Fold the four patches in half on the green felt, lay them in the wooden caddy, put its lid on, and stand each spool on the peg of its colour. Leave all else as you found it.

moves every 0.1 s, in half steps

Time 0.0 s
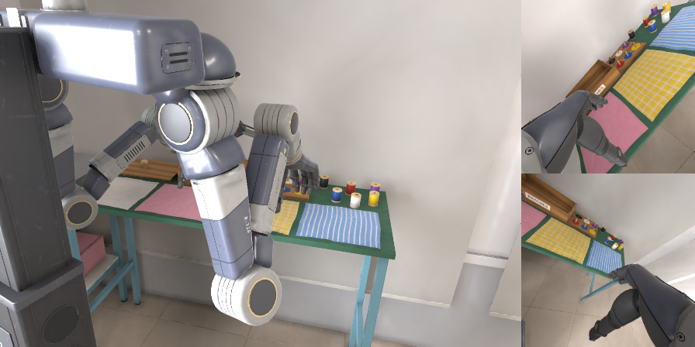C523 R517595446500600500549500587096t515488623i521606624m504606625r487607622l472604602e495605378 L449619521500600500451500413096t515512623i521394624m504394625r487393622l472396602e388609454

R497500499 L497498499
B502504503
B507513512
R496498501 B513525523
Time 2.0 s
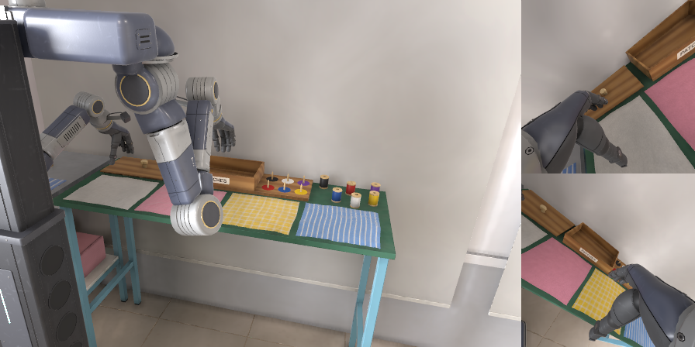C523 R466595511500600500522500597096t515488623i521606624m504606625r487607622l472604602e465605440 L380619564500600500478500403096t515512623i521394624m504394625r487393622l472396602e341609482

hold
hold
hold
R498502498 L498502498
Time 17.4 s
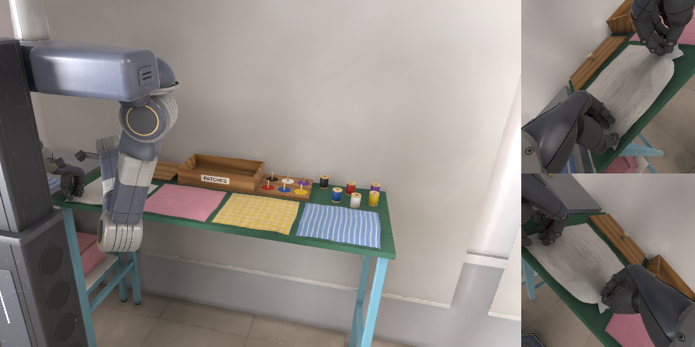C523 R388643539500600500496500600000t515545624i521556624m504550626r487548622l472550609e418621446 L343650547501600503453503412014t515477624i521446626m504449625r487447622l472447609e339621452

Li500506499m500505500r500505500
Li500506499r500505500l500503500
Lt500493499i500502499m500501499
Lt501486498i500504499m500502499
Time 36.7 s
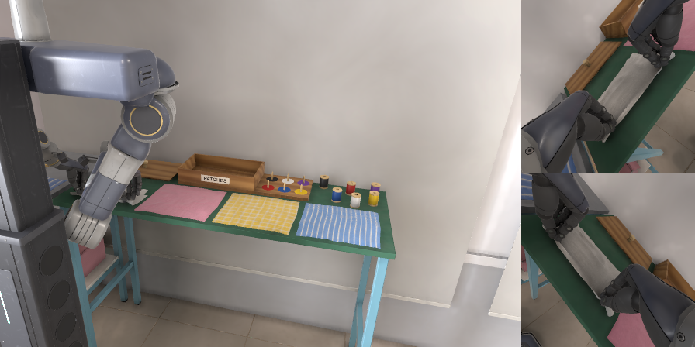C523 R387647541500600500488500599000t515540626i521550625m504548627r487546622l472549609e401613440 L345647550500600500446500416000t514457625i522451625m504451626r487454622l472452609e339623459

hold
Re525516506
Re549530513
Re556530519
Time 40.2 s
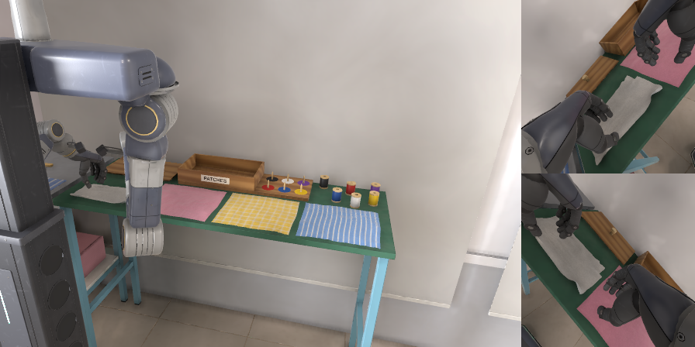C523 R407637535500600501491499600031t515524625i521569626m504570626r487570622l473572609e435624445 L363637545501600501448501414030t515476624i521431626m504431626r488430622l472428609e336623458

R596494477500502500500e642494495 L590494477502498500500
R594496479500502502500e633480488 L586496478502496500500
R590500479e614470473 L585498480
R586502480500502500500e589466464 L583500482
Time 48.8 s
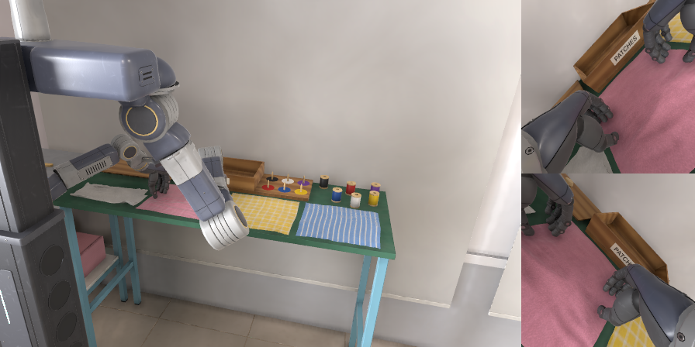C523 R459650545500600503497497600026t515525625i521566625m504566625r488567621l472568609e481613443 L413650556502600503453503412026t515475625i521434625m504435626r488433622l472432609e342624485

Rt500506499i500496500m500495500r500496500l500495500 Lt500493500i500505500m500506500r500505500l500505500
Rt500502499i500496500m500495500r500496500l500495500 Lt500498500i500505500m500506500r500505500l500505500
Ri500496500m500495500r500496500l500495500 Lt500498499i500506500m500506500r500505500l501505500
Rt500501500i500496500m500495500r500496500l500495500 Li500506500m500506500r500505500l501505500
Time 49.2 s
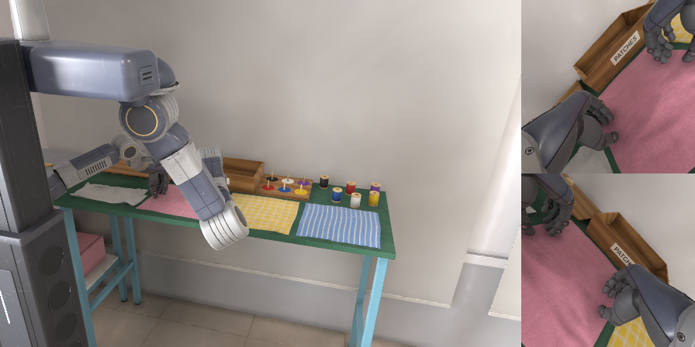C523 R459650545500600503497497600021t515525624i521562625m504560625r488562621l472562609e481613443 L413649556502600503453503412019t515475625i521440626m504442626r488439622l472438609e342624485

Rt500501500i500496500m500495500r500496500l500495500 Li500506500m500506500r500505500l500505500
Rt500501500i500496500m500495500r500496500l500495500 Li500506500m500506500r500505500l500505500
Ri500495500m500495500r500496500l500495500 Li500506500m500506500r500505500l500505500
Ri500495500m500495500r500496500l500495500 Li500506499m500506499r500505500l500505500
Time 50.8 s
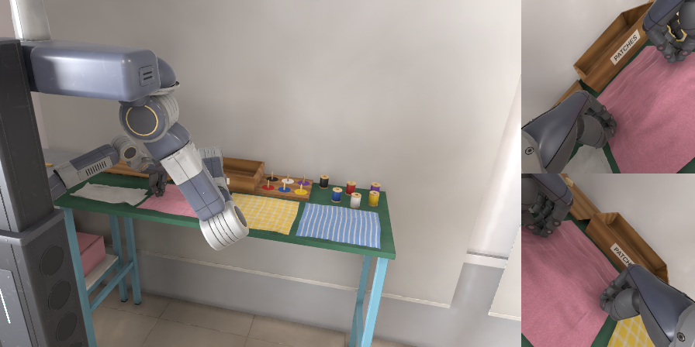C523 R459650545500600503497497600000t515536624i521546624m504546625r488547621l473549609e480613443 L413650556502600503453503412000t515463623i522454624m504456624r488453622l472451609e342624484

Rt500506500
Rt500507500
Rt501509499
Rt501509499
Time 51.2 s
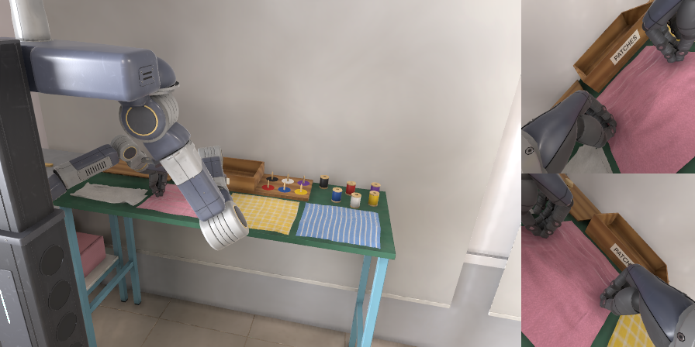C523 R459649545499600503497497600000t514538626i521547625m503547626r488547621l473549609e480613443 L413650556502600503453503412000t515462623i522454624m504456624r488453622l472451609e342624484

Rt501509497i500497499m501499499
Rt502515495i500494498m501497498
Rt502522492i499491496m501496497
Rt502521493
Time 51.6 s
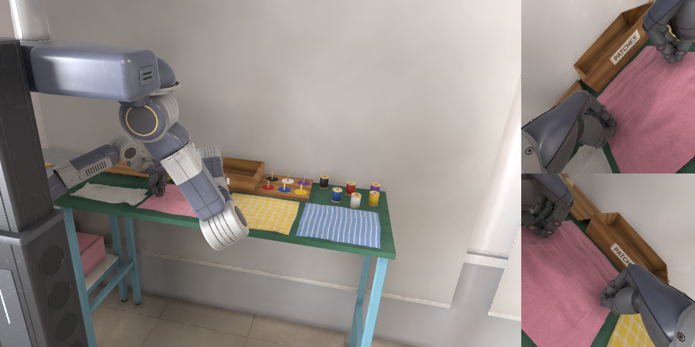C523 R459649545500600503497497600000t515540626i522548625m504546625r488547621l473549609e480613443 L413650556502600503453503412000t515462623i522454624m504456624r488453622l472451609e342624484

R500500500i498491496 L500500500
hold
hold
hold
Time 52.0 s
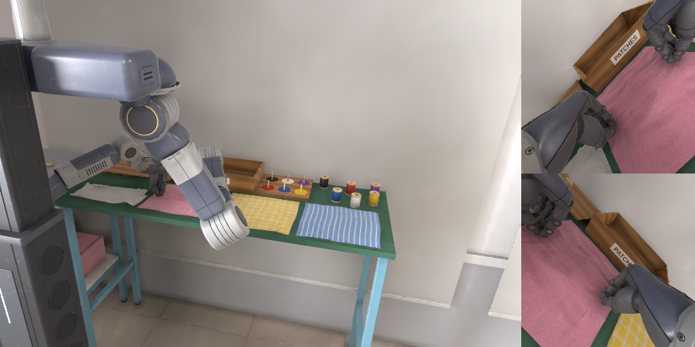C523 R459650545500600503497497600000t514543625i521550625m504547625r488547621l473549609e481613443 L413650556502600503453503412000t515462623i522454624m504456624r488453622l472451609e342624485

hold
R498498498 L498498498
R498492498 L498492498
R498484500 L498486500
R498478500 L498478500500500500500
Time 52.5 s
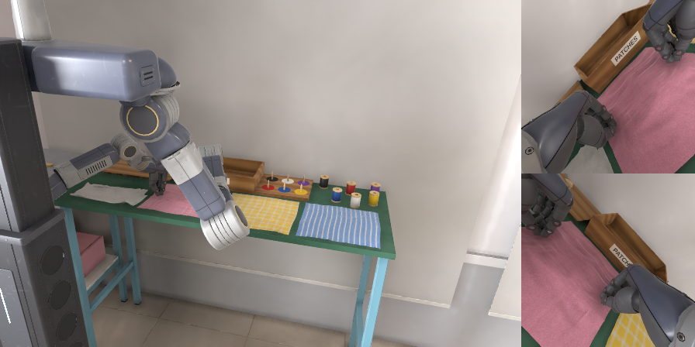C523 R459648545500600503497497600000t514543625i521550626m504547625r488547621l473549609e481612444 L413649556502600503453503412000t515462623i522454624m504456624r488453622l472451609e342624485

R498476500498500500500 L496474500
R500474500 L498472500
R500474500t501500499i500501500m500503500r500504500l500504500 L498472500498500500500i499504498m500497499r500496500l500496500
R498476500i500501500 L498476500
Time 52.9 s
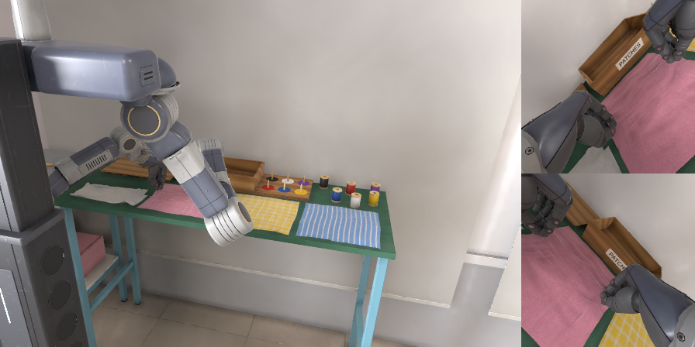C523 R459643546499600502497498600000t514542625i521551626m504548626r488548621l473550609e483611446 L413643557502600502453503412000t515462623i522453624m504455624r488452622l472450609e343623487

R498482498i500499500 L498482500t501494498i499502499m500497500l500497500
R498490498t500505499i500497499 L498490500t500502500i499500500m500497501
R500496498500500498500i499496499m500500499 Li499500500
hold
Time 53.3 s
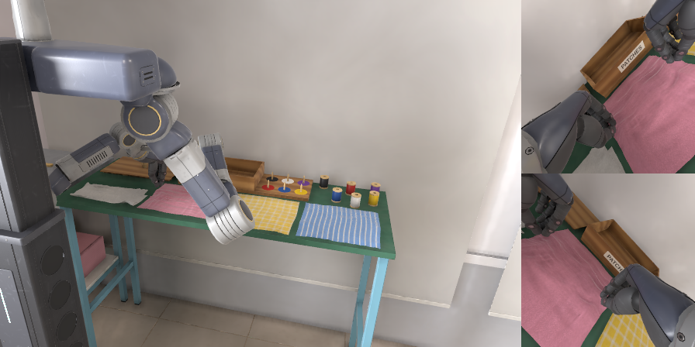C523 R459640546500600502497498600000t514542625i521552626m504550625r488551621l473553609e484611447 L412641557501600502453502412000t515463623i521451625m504451624r488449622l472447609e344623488

Rt501504499i499497499m500499500 Lt501497499i500502499m500500501
Rt501503499i500497499m500499500 Lt501492498i500505498m500502499
Rt501503499 Lt500500502i500498501m500499501
Rt501503499 Lt500500502
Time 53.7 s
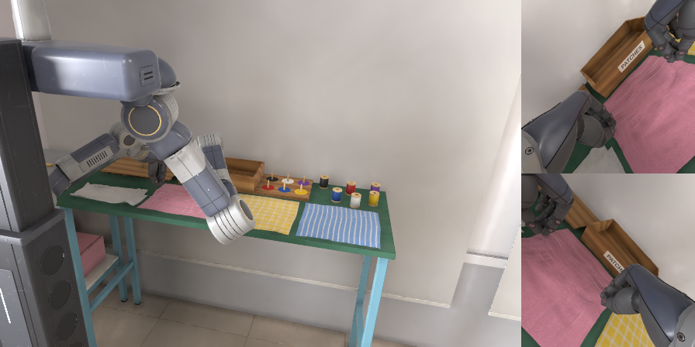C523 R459640546500600502497498600000t514542625i521551626m504550625r488551621l473553609e484611447 L412641557501600502453502412000t515462623i521452625m504452624r488449622l472447609e344623488

R496500500 L496498498t500498501
Lt500495500
Ri500499500 Lt501497499i500502499m500500499
R498498498 L498500498t501492497i500505498m500502499
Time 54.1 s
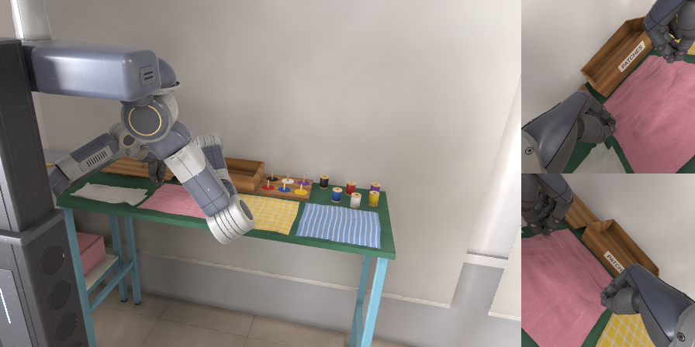C523 R459641546500600502497498600000t514541625i521551626m504550625r488551621l473553609e484611447 L412640557501600502453502412000t515460625i521449626m504450625r488449622l472447609e344623488

Lt502487495i499508497m500503498
Rt500502499i500499499m500501500l500501500 Lt501492497i499504498m500501499r500499500
R498502496t500494500i500507501m500508501r499508501l498508501 L500502498t501502500i500495501m500492501r499492501l499492501
R498504496t500481500i501517501m500521501r499521501l498518502 L500506498t501518501i501479502m499479503r499480501l499482501
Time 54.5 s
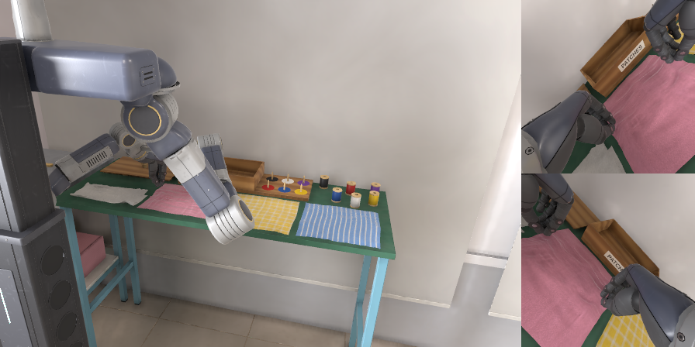C523 R459641546500600502497498600000t514541625i522553626m504552625r488553622l472555609e483611447 L412641557501600502453502412000t514458623i521448626m504449625r487447622l472445610e344623488

R498506496t501476500i500527500m500524500r500525501l498524501 L498506496500500502500t501525501i501475500m500477501r500478500l499478501
R498506496t501479499i499518499m500516499r501516499l501517500 L498506496t500523501i500479499m501479500r501480499l501480499
R498506496i499512498m500511499r501510499 L500506498500500500500i500489498m501488499l501488499
R498506498498500500500r500505499l502506498 L498506498l501494499
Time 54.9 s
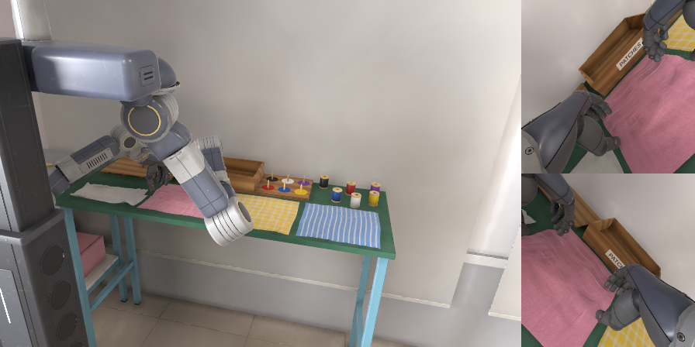C523 R459642545500600502497498600047t515515624i521578625m504577625r488578622l472578610e483611446 L412643557501600502453502412048t515484625i521422625m504422626r488421622l472419610e343623488

R498508498i500502500l501504499 L498506498i500498500
R498508498 L498508498
R498506496 L498508496
R498506496 L498508496
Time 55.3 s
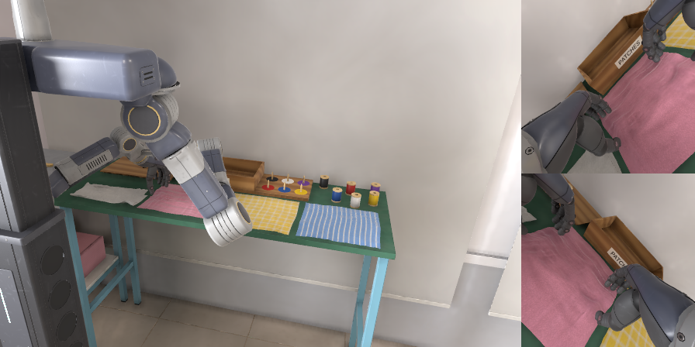C523 R459644545500600501497499600050t515514624i521579626m504579625r488580621l472582609e482612446 L412644556501600502453502412050t515486625i521421626m504421626r488420622l472418610e343623487

R498506498 L500508498
R498508498 L500506498
R498508498 L498506498
R498508498 L498508498
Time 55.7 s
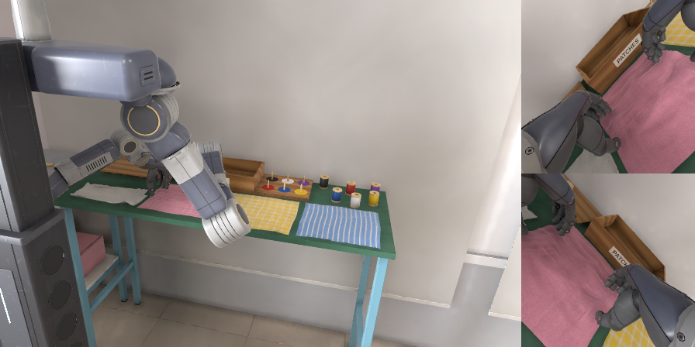C523 R458646545500600501497499600050t515514624i521579626m504579625r488580621l472582609e481612445 L412646556501600502453502412050t515486625i521421626m504421626r488420622l472418610e342623486

R500506498 L498508498
R500508498 L498508498
R498508498 L498508500
R498508498 L498508500
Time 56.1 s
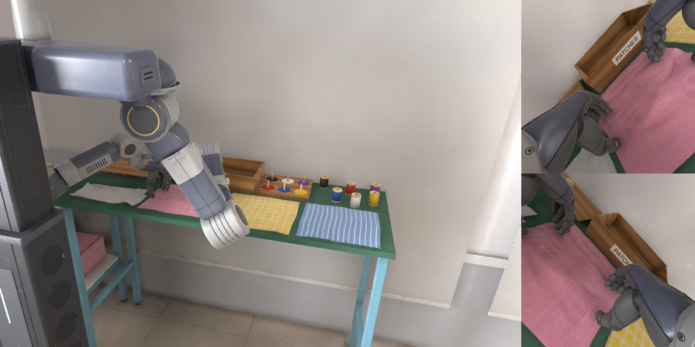C523 R458648545500600501497499600050t515514624i521579626m504579625r488580621l472582609e481613445 L412648556501600502453502412050t515486625i521421626m504421626r488420622l472418610e342623485

R498508498 L498510498498500500500
R498508498 L500510498
R498510498 L500508498
R498508498 L498508498
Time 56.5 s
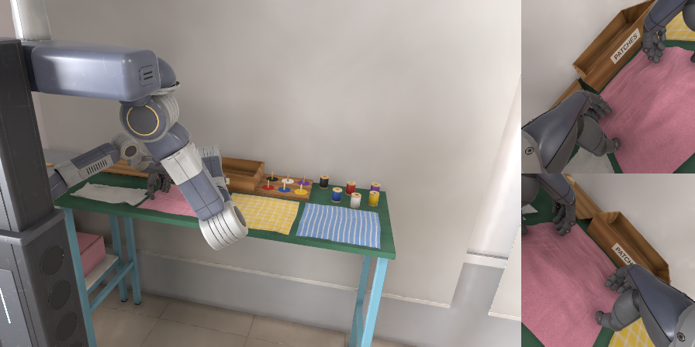C523 R458650545500600501497499600050t515514624i521579626m504579625r488580621l472582609e480613444 L412650556501600501453501412050t515486625i521421626m504421625r488420622l472418610e342623485

R500506498 L498508498
Rt500500501
hold
hold
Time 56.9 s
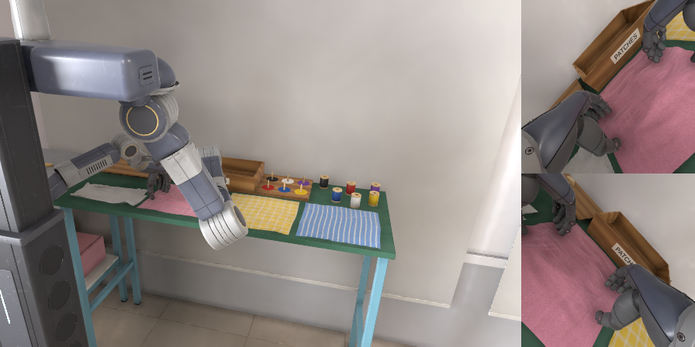C523 R458650545500600501497499600050t515515624i521579626m504579625r488580621l472582609e480613444 L412650556501600501453501412050t515486625i521421626m504421625r488420622l472418610e342623485

Rt500505500i500495499m500495500r500495500l500496500 Lt501494500i500505500m500505500r500505500l501504500
Rt500512500i500488500m500488500r500488500l500489500 Lt500487500i500512500m500512500r500512500l501511500
Ri500488500m500488500r500488500l500489500 Li500512500m500512500r500512500l500511500
Rt500501500i500495500m500495500r500495500l500496500 Lt501492499i499503499m500501499r500505500l500506500
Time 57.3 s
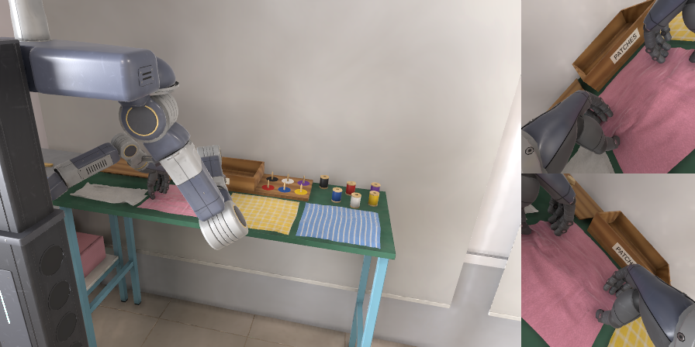C523 R458650544500600501497499600035t515518625i521568626m504568625r488569621l472571610e480613444 L412650556500600501453501412035t514481625i521431626m504432625r488432622l472429610e342623485

Rt500503499i500499500r500495500l500494500 Lt502479495i499509497m500504498r500505500l500506500
Rt501515497i500493498m500498499r500494500l500493500 Lt503469491i499514496m500507498r500504500l500505500
Rt502526494i500488497m500494498 Lt503470491i500514497
Rt503532491i499486496m500493498 Li500509498m500506499r500503500l500503500
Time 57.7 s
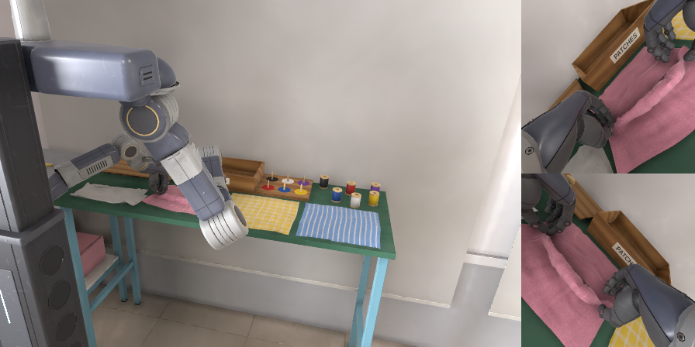C523 R458650545500600501497499600014t516533622i521559623m504565624r488563621l472565610e480613444 L412650557501600501453501412000t517453617i521443622m504437623r488436622l472434610e342624485

Rt502524492i499490497m500493498r500498500l500498500 Lt500497500m500504500r500504500l500504500
Rt501509498i500494499m500495500r500497500l500497500 Lt500504503i500502500r500505500l500505500
Rt500501501i500497500r500496500l500496500 Lt500507504i500500501m500501501r500504500
Rt499497502i500498500m500499501r500495500l500495500 L498504496t500508503i500499501m500501501r500504500l500504500
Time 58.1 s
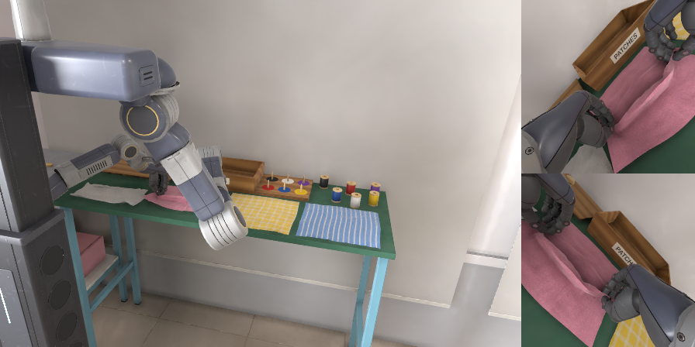C523 R458650545500600501497499600001t517542620i521557623m504559623r488559622l472561610e480613444 L412650556501600501453502412001t516457620i521443623m504439624r488441622l472439610e342624485

Rt499495502i500498500m500499501r500495500l500495500 Lt499507503i500499501
Rt499494503i500499501 Lt499507502i500498501m500500501r500502500
Rt499494502i500501501m500500501 Lt499507502l500501500
Rt499495502i500501501r500498500l501498500 Li500497501r500501500
